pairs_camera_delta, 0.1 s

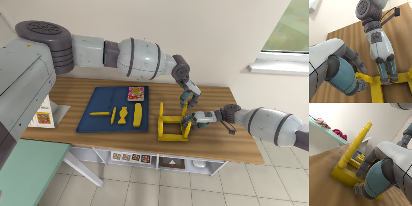R 195 143 767, -57 54 62, -82 -43 -38, 19, tips 21 39 153, 30 77 154, 6 78 154. L 177 10 729, -18 72 67, -94 8 -34, 16, tips 21 -40 153, 34 -76 154, 9 -77 155. Base. Head 6 46. Camera 686, 0 -70 -72

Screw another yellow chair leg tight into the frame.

R: position x=+2 y=+5 z=+5 rotation rx=-0.5 ry=+0.6 rz=-0.4 grip=-15 thumb thumb_x=+0 thumb_y=+0 thumb_z=+0 index index_x=+0 index_y=+0 index_z=+0 middle middle_x=+0 middle_y=-10 middle_z=-3 | L: position x=+2 y=+0 z=+2 rotation rx=+0.5 ry=-12.2 rz=-13.3 grip=+1 thumb thumb_x=+0 thumb_y=+0 thumb_z=+0 middle middle_x=+0 middle_y=+0 middle_z=+0 | base forward=+0 left=+0 turn_left=+0.0
